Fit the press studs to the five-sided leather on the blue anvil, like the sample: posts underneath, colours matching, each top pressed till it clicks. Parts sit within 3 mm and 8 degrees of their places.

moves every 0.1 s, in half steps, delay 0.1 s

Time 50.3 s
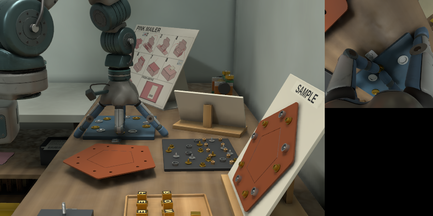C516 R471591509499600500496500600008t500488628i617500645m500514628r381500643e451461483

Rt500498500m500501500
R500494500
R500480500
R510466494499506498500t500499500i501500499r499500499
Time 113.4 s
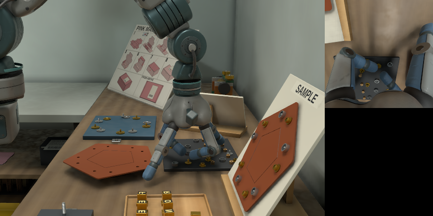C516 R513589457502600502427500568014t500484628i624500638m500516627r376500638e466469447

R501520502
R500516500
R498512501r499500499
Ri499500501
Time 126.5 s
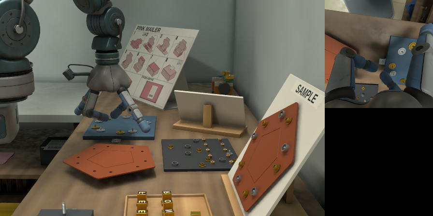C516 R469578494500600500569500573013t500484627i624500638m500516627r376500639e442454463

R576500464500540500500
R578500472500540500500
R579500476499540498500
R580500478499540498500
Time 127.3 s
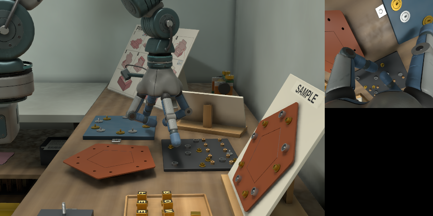C516 R502578482499600500597501522013t500484627i624500638m500516627r376500639e459461460

R580500478499540498500
R579502476501540497500
R579504476501538497500
R580506478500538500500
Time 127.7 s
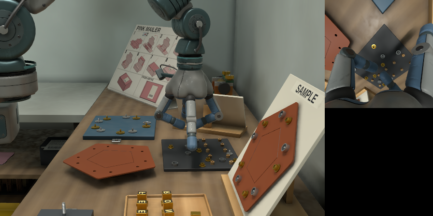C516 R519579477500600500600500493013t500484627i624500638m500516627r376500639e468467460

R580510480500540500500
R572516480499536498500
R555520483499528498500
R535522489501518497500
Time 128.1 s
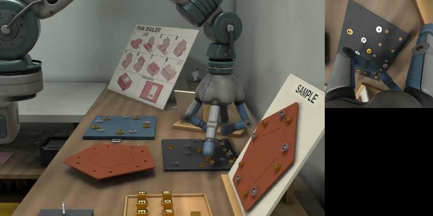C516 R534581473499600500594501466013t500484627i624500638m500516627r376500639e478475460

R518520495
R506514499
hold
hold
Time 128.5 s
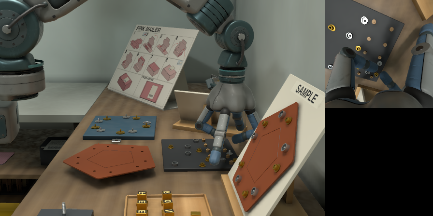C516 R538585472500600500592500461013t500484627i624500638m500516627r376500639e480478460

hold
R500510500
R500524500
R500530500
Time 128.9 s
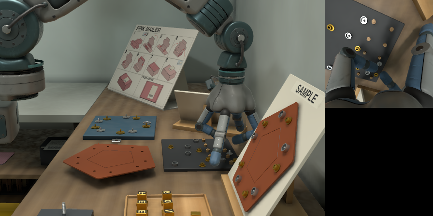C516 R538587472500600500592500461013t500484627i624500638m500516627r376500639e481479460

R500530500
R500522500
R500514500
hold
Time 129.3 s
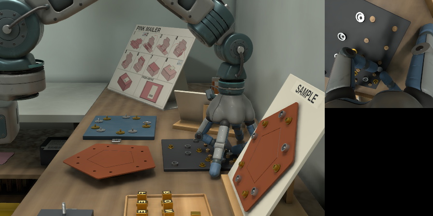C516 R538592472500600500592500461013t500484627i624500638m500516627r376500639e483481461

Rr499500499
Rr498500498
R500502500
Rt500505500m500495500r501500500
Rr501500501
Rt500505500m500495500
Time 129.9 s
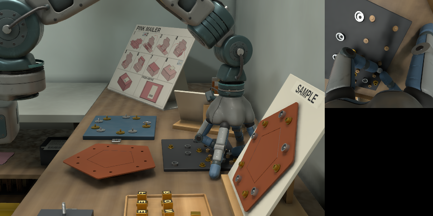C516 R538592472500600500592500461012t500485627i624500638m500515627r374500636e483482461

R500500500498500501500t500501500m500499500
R500502500t500501499i498500501m500498498r504500504
Ri496500503r505500504
Ri494500505r506500505
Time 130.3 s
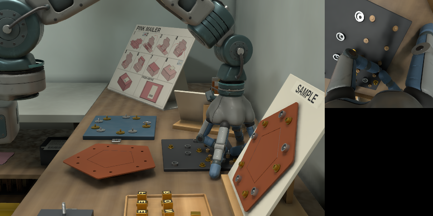C516 R538592472500600500592500461006t500488628i624500638m500513628r376500638e483482461

Rr506500505
Rr507500506
Ri494500505
hold
R501502502
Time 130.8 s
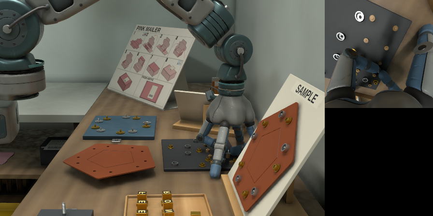C516 R538592472500600500592500461006t500488628i622500639m500513628r378500640e483482461

R499492503i494500505r507500505
R498478501m500499499r507500505
R490456503500494500500i495500504r506500505
R482436508500486500500i496500503r502500502
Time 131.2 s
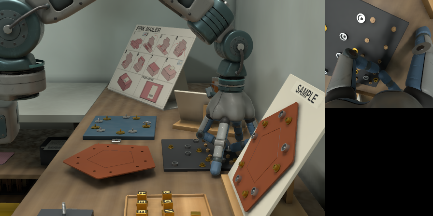C516 R537587472500600500593500463006t500488628i617500644m500513628r385500645e481478461

R462426519500476500500t500500499
R444424527501470502500i499500501
R431428532501470502500r499500499
R424434536498470501500e429448496
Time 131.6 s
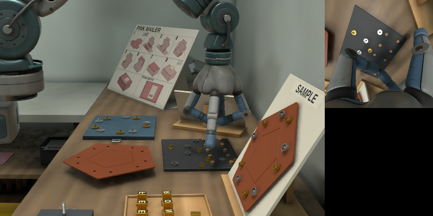C516 R527572477500600500598500481006t500487627i615500645m500513628r386500646e469466461

R420442541498468501500
R419446543501468502500
R421450551501468502500
R426454560499468503500
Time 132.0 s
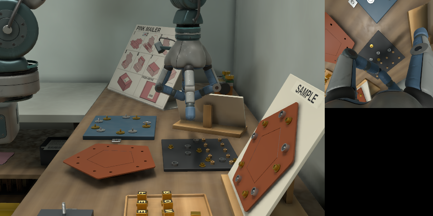C516 R512561485501600500600499502006t500487627i615500645m500513627r385500645e458458460

R430460572499468503500
R438468581499468503500
R447476590499474503500
R455486595501482502500
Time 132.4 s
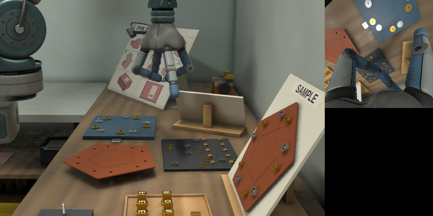C516 R498553501500600500597500525006t500487627i615500645m500513627r385500645e447453463

R464500599501490502500
R470518597500496500500
R476544587
R479566572
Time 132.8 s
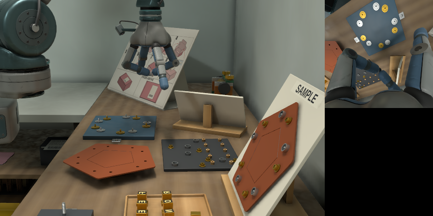C516 R490556523500600499595500531006t500487627i615500645m500513627r385500645e448454478

R486584552
R492596534e530540554
R495600516e532546544
R498596505
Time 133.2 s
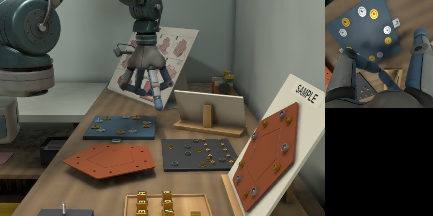C516 R488576532500600499595501531006t500487627i615500645m500513627r385500645e454462490

R501582502
R500564500
R499538498
R499520498
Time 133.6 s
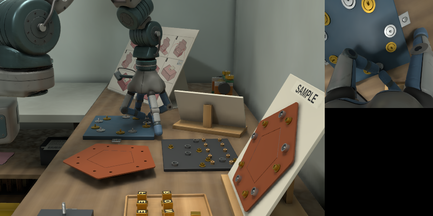C516 R488590532500600499595500531006t500487627i615500645m500513627r385500645e459469496

hold
hold
hold
Rm500499499
hold
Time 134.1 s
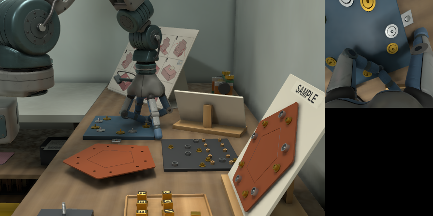C516 R488590532500600500595500531006t500487627i615500645m500513627r384500645e459469496

Rt500499500m500501500
Rt500497500m500503500
hold
hold
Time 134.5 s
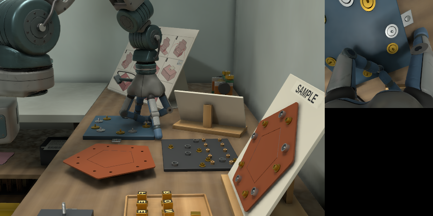C516 R488590532500600500595500531010t500486627i615500645m500514627r384500645e459469496

hold
R500490500
R499474498
R495454491500498500500i502500498r498500498
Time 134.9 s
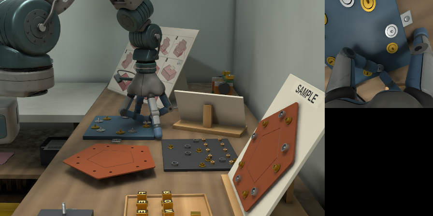C516 R487588532500600500595500531012t500484627i615500645m500515627r384500645e458468495

R486444480i505500496r495500496
R470450455500496500500i507500494r493500495
R456462431498494501500i506500495r494500495
R457476412498494501500i504500496
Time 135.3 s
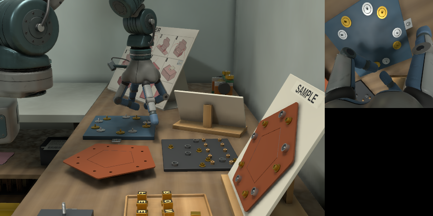C516 R482578523500600500594500534012t500484627i621500641m500515627r378500640e451459484

R464484403500494500500i503500498r498500498
R473488398501494502500
R479490397499494503500
R484490399498496501500
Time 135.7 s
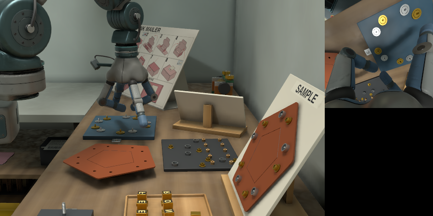C516 R475575502500600500593500538012t500484627i624500638m500515627r377500639e444453468

R486490398498496501500
R488488397498494501500e464492424
R489490396498494501500e461496423
R489490396500494500500e461498428
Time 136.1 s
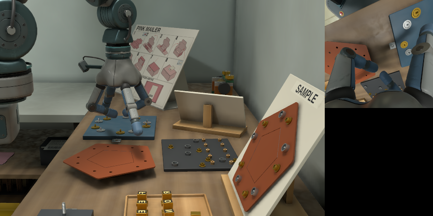C516 R473573483500600500591500541012t500484627i624500638m500515627r377500639e439451456

R491494399498496501500e461498435
R492498413498496501500e469502449
R493502431498494501500
R496508456
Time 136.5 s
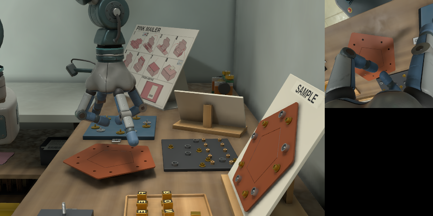C516 R470572461500600500589500545012t500484627i624500638m500515627r377500639e429451441

R499514478500498500500
R500510491
hold
hold
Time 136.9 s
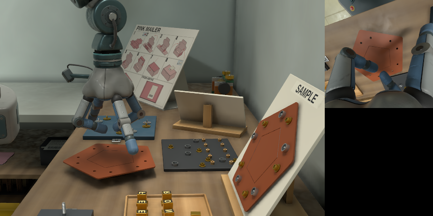C516 R470574458500600500589500546012t500484627i624500638m500515627r376500639e430451440

hold
Rt500496505m500504505
Rt500475521m500526521
Rt500441528i499500500m500566527r501500500
Rt500411513i498500501m500590513
Rt500421493m500580495r502500500
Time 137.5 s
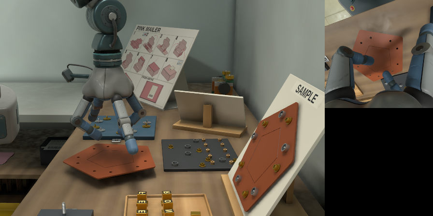C516 R470574458500600500589500546087t500446654i623500639m500551653r377500639e430451440

Rm500550486r501500500
Rt500479487m500526486
Rt500492495m500512493
Rm500506496
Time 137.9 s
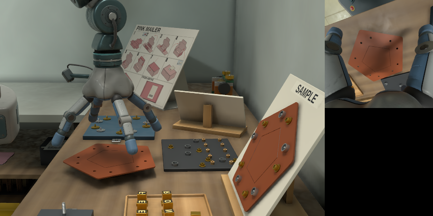C516 R470574458500600500589500546161t500382641i622500639m500618642r379500640e430451440

R500504500t500501500i497500501m500499500r502500501
R498512501
R498526501t500502501i498500501m500498501r501500501
R498542501
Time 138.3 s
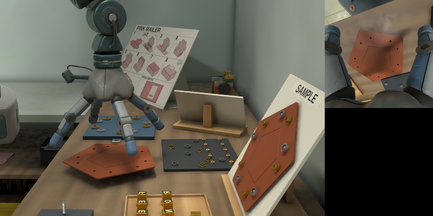C516 R470575458500600500589500546161t500383642i617500642m500618642r382500641e432452441

R500544500e530520513
R500536500
R500526500
R501520502
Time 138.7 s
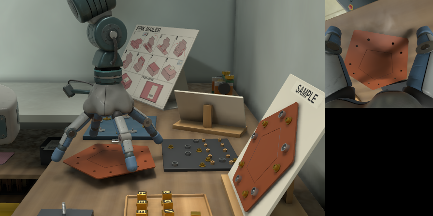C516 R470584458500600500589500546161t500382641i618500641m500618642r381500641e438456444

R501514502
hold
hold
hold
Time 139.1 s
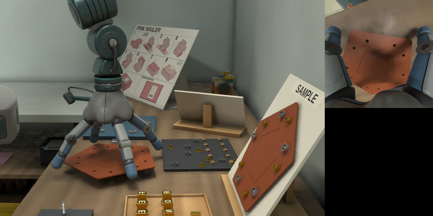C516 R470586458500600500589500546161t500382641i618500641m500618642r381500641e440457445

Rt500506503i494500503m500494503r505500502
hold
Rt500506503i494500503m500494503r505500502
Rt500506504i494500504m500494504r505500503
Rt500505505i494500505m500495505r506500505
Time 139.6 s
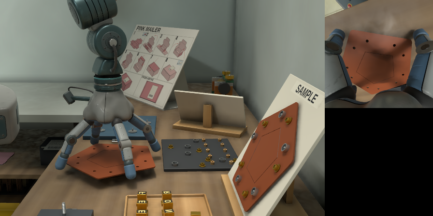C516 R470586458500600500589500546161t500389646i611500645m500611645r388500645e440457445

Rt500504504i495500504r506500505
Rt500504503i496500503m500496503
Rt500507504i495500503m500493504r506500504
Rt500507504i501500500m500492505r501500501
Rt500502501i498500501m500496502r504500502
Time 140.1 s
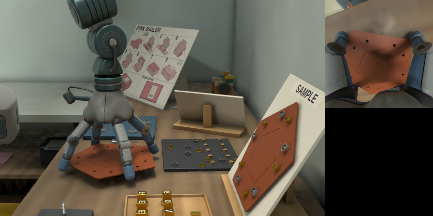C516 R470586458500600500589500546161t500395651i607500649m500606650r393500649e440457445

Rt500503501i494500503m500493503r506500503
hold
hold
Rm500494503
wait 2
R500500500
R500498500
R500494500
R500490500
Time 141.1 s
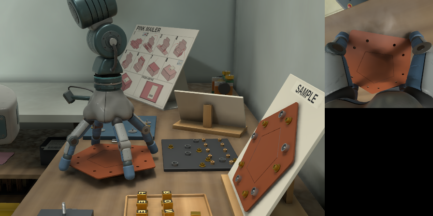C516 R470585458500600500589500546161t500396650i606500649m500605650r394500650e439456444

R500488500
R500488500
R500492500
hold
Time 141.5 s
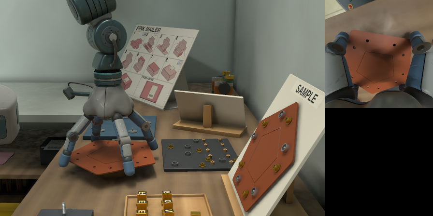C516 R470583458500600500589500546161t500396650i606500649m500605650r394500650e437455443

hold
R500494500
R500488500
R500484500
R500484500
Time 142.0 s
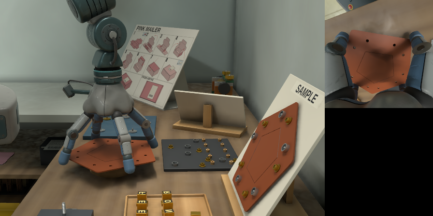C516 R470582458500600500589500546161t500396650i606500649m500605650r394500650e436455443

R500484500
R500484500
R500490500
R500496500
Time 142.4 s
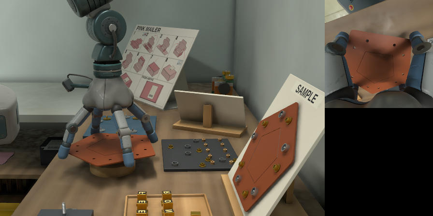C516 R470578458500600500589500546161t500396650i606500649m500605650r394500650e433453442

hold
Ri494500503m501495503r504500502
hold
R499494507
R499488519
R499488542500496500500
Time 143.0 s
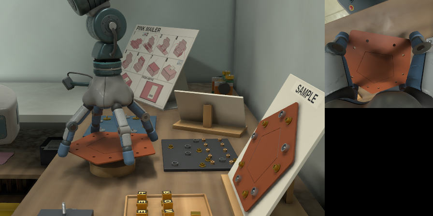C516 R470577459500600500589500546161t500396650i606500650m500605651r394500650e433453442

R497492564500492500500
R496496583500488500500
R497498596500484500500
R496500603500482500500
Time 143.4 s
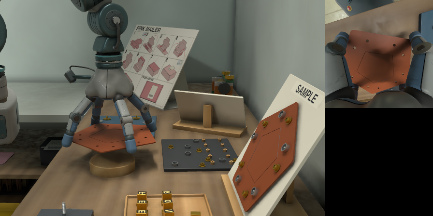C516 R469576474500600500585500552161t500396650i606500650m500605651r394500650e435453450

R495502601500482500500
R495502601500484500500
R495504601502484499500e517516559
R496504603502482499500e514518561
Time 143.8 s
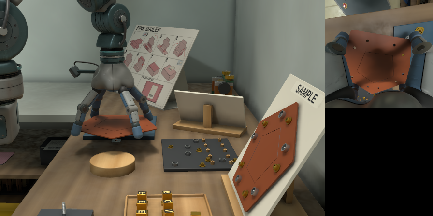C516 R469576495500600499578500562161t500396650i606500650m500605651r394500650e439455464

R495504601500482500500
R495506601500482500500
R496510599502484499500
R495514585502484499500
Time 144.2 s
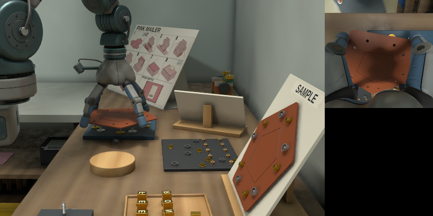C516 R468578517500600499569501572161t500396650i606500650m500605651r394500650e443459478

R495518565502484499500
R498518538501486502500
R501516518501490502500
R501510506502494499500t501504502m501495502r503500501e502510503
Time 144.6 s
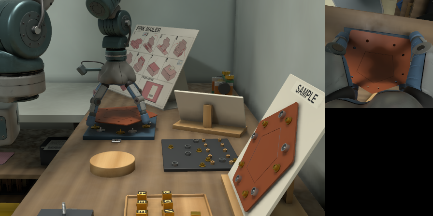C516 R467581529500600499561501579161t500396650i606500650m500605651r394500650e445463487

Re498508497
R499500498
hold
hold
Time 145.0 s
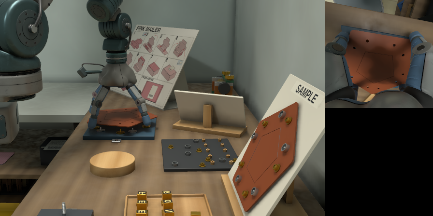C516 R467582529500600500560500580161t500396650i606500650m500605650r394500649e445464486

R500504500
R500510500
R500512500
R500510500
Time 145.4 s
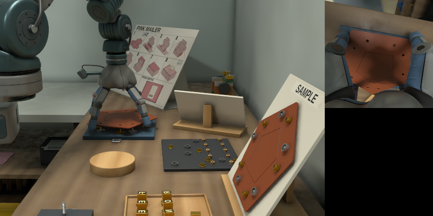C516 R467584529500600500560500580161t500396651i606500650m500605650r394500649e445465487

R500510500
R500508500
R500504500
hold
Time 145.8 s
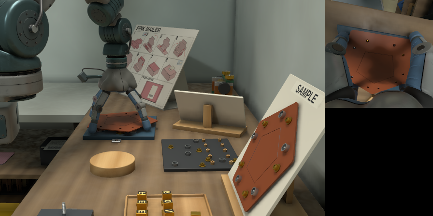C516 R467586529500600500560500580161t500396650i606500650m500605650r394500649e446465488

Rm501495503r504500503
hold
Rt500502501i496500502m501496502r503500502
Rt500501501i499500501m500499501r501500501
Rt500499499i501500499m500501499r499500498
Rt500497497i503500497m500503497r496500496
Rt500495496i505500496m500505496r494500496
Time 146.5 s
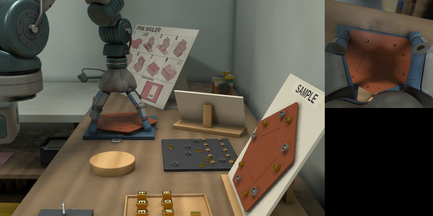C516 R467586529500600500560500580161t500395650i607500649m500606650r393500649e446465488

Rt500488493i510500494m500511493r490500494
Rt500490494i509500495m500510494
hold
R500498500t500497498i503500498r497500498
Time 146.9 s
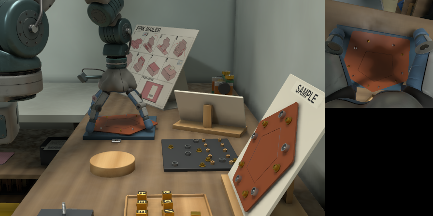C516 R467586529500600500560500580161t500384643i616500643m500616643r384500643e446465488

R500486500
R500472500
R500452500
R500440500
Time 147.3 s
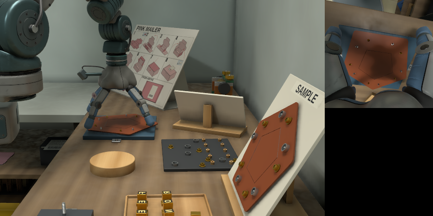C516 R467582529500600500560500580161t500382642i618500642m500617642r383500642e444462485

R499448498
R499468498
R500486500
hold
